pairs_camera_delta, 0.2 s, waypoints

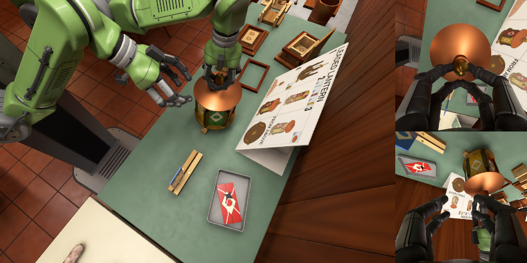R -40 -106 482, 65 30 70, -3 -91 42, 47, tips 18 -32 147, 18 32 146, -18 31 147, -18 -31 147. L 65 -149 572, 1 43 90, 98 19 -11, 19, tips 19 17 146, 18 -18 146, -18 -6 145, -18 3 146. Base. Camera 703, -1 -42 -91

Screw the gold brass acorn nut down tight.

R: position x=-1 y=+0 z=+0 rotation rx=-0.5 ry=+0.7 rz=+0.2 grip=+1 thumb thumb_x=+0 thumb_y=-1 thumb_z=+0 index index_x=+0 index_y=+0 index_z=+0 middle middle_x=+0 middle_y=+0 middle_z=+0 ring ring_x=+0 ring_y=+0 ring_z=+0 | L: position x=-7 y=-3 z=-1 rotation rx=-0.1 ry=+7.1 rz=+15.7 grip=-15 thumb thumb_x=-1 thumb_y=-31 thumb_z=-17 index index_x=+0 index_y=+42 index_z=-27 middle middle_x=+0 middle_y=+40 middle_z=-32 ring ring_x=+0 ring_y=-41 ring_z=-34 | base forward=+0 left=+0 turn_left=+0.0
